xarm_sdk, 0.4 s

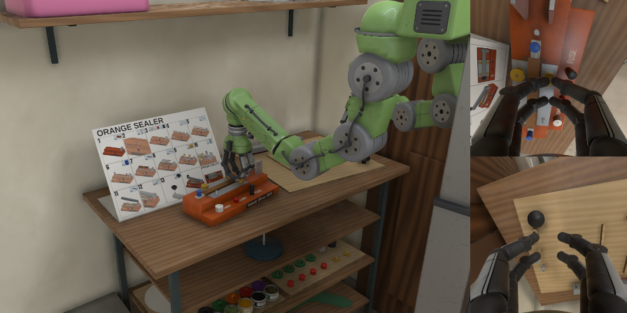R 421 -359 135, 0 0 -100, 43 90 0, 28, tips 18 -22 146, 18 22 146, -18 22 147, -18 -22 147. L 542 189 96, 0 0 -100, -100 -9 0, 1, tips 18 11 144, 18 -6 143, -18 -7 143, -18 9 143. Base. Camera -372 1157 716, 64 -67 -38, -73 -69 -1
right.set_servo_cartesian([421.3, -359.1, 134.8, 179.9, -0.2, 154.7])
right.set_gripper_position(189)
right.move_thumb(18.4, -21.7, 146.3)
right.move_index(18.4, 22.3, 146.4)
right.move_middle(-18.4, 22.0, 146.8)
right.move_ring(-18.4, -22.0, 146.6)
left.set_servo_cartesian([542.0, 189.0, 96.0, -180.0, 0.0, -84.8])
left.set_gripper_position(7)
left.move_thumb(18.4, 10.8, 143.8)
left.move_index(18.4, -6.3, 143.0)
left.move_middle(-18.4, -7.2, 143.2)
left.move_ring(-18.4, 8.6, 143.0)
base.move(0.0, 0.0, 0.0)

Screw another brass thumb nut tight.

right.set_servo_cartesian([421.4, -359.1, 134.8, 179.9, -0.2, 154.7])
right.move_thumb(18.4, -22.0, 146.2)
right.move_index(18.4, 22.4, 146.1)
right.move_middle(-18.4, 22.7, 147.0)
right.move_ring(-18.4, -22.0, 146.7)
left.set_servo_cartesian([535.3, 185.9, 92.9, -180.0, 0.1, -52.9])
left.set_gripper_position(101)
left.move_thumb(18.4, 15.5, 146.3)
left.move_index(18.4, -15.4, 146.2)
left.move_middle(-18.4, -15.3, 146.2)
left.move_ring(-18.4, 15.6, 147.0)
base.move(-0.1, -0.1, 0.0)
